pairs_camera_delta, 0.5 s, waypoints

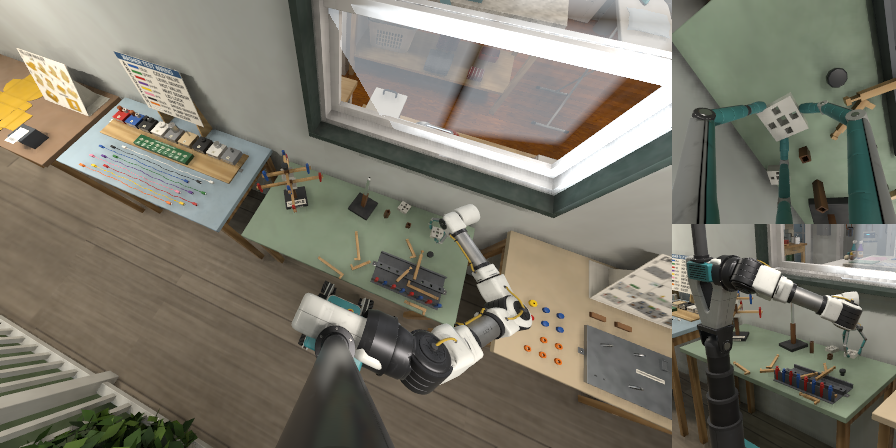R 528 48 1168, 4 28 96, -98 20 -1, 59, tips 0 -37 199, 27 16 198, -33 20 199. Base. Camera 1179, -1 -38 -92

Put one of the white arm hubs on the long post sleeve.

position x=-136 y=-87 z=-135 rotation rx=-0.6 ry=+1.9 rz=+5.4 grip=-15 thumb thumb_x=+0 thumb_y=+10 thumb_z=-2 index index_x=-7 index_y=-4 index_z=-2 middle middle_x=+11 middle_y=-12 middle_z=-3 | base forward=+0 left=+0 turn_left=+0.0
